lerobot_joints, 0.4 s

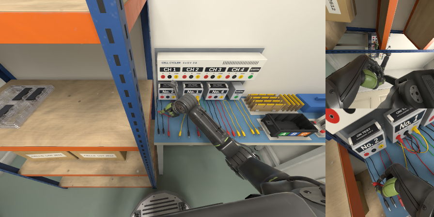R joints 29 20 -33 103 25 -82 108, 532 -74 80, 20 73 -65, 59 -62 -52, 0, tips 15 37 124, 16 57 126, 6 45 63, -10 43 56, -22 42 51. L joints -45 13 12 77 145 -104 -17, 70 213 47, -6 -74 66, -96 22 15, 10, tips 15 -34 125, 21 -59 126, 4 -59 126, -13 -60 122, -28 -62 109. Torso joints 442. Base. Head -9 49. Camera 97 -11 609, 65 -10 -75, -15 -99 0
{"right_j1.pos": 29.1, "right_j2.pos": 20.3, "right_j3.pos": -32.8, "right_j4.pos": 102.9, "right_j5.pos": 25.4, "right_j6.pos": -82.4, "right_j7.pos": 107.5, "right_grip.pos": 0, "right_thumb_x.pos": 14.7, "right_thumb_y.pos": 36.6, "right_thumb_z.pos": 123.9, "right_index_x.pos": 15.8, "right_index_y.pos": 57.0, "right_index_z.pos": 125.6, "right_middle_x.pos": 6.5, "right_middle_y.pos": 45.2, "right_middle_z.pos": 62.9, "right_ring_x.pos": -10.1, "right_ring_y.pos": 43.0, "right_ring_z.pos": 55.9, "right_little_x.pos": -22.0, "right_little_y.pos": 41.9, "right_little_z.pos": 50.9, "left_j1.pos": -45.1, "left_j2.pos": 12.6, "left_j3.pos": 12.4, "left_j4.pos": 76.5, "left_j5.pos": 144.7, "left_j6.pos": -104.4, "left_j7.pos": -17.2, "left_grip.pos": 10, "left_thumb_x.pos": 15.0, "left_thumb_y.pos": -34.1, "left_thumb_z.pos": 124.6, "left_index_x.pos": 21.0, "left_index_y.pos": -58.9, "left_index_z.pos": 125.6, "left_middle_x.pos": 4.1, "left_middle_y.pos": -59.3, "left_middle_z.pos": 125.6, "left_ring_x.pos": -12.5, "left_ring_y.pos": -60.3, "left_ring_z.pos": 121.8, "left_little_x.pos": -27.6, "left_little_y.pos": -61.8, "left_little_z.pos": 109.4, "t1.pos": 442.0, "forward.pos": 0.0, "left.pos": 0.0, "turn_left.pos": 0.0, "pan.pos": -8.5, "tilt.pos": 48.6}

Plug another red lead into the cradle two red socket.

{"right_j1.pos": 28.7, "right_j2.pos": 11.3, "right_j3.pos": -27.6, "right_j4.pos": 99.1, "right_j5.pos": 15.2, "right_j6.pos": -89.0, "right_j7.pos": 137.5, "right_grip.pos": 0, "right_thumb_x.pos": 17.7, "right_thumb_y.pos": 53.7, "right_thumb_z.pos": 118.1, "right_index_x.pos": 18.9, "right_index_y.pos": 39.0, "right_index_z.pos": 118.6, "right_middle_x.pos": 6.4, "right_middle_y.pos": 45.2, "right_middle_z.pos": 62.7, "right_ring_x.pos": -10.2, "right_ring_y.pos": 43.3, "right_ring_z.pos": 55.6, "right_little_x.pos": -21.6, "right_little_y.pos": 42.1, "right_little_z.pos": 51.1, "left_j1.pos": -45.3, "left_j2.pos": 12.5, "left_j3.pos": 12.5, "left_j4.pos": 76.9, "left_j5.pos": 144.8, "left_j6.pos": -104.2, "left_j7.pos": -17.1, "left_grip.pos": 10, "left_thumb_x.pos": 15.2, "left_thumb_y.pos": -34.2, "left_thumb_z.pos": 124.6, "left_index_x.pos": 21.0, "left_index_y.pos": -58.9, "left_index_z.pos": 125.6, "left_middle_x.pos": 4.1, "left_middle_y.pos": -59.3, "left_middle_z.pos": 125.7, "left_ring_x.pos": -12.5, "left_ring_y.pos": -60.2, "left_ring_z.pos": 121.9, "left_little_x.pos": -27.5, "left_little_y.pos": -61.4, "left_little_z.pos": 109.4, "t1.pos": 440.9, "forward.pos": 0.0, "left.pos": 0.0, "turn_left.pos": 0.0, "pan.pos": -8.5, "tilt.pos": 48.6}
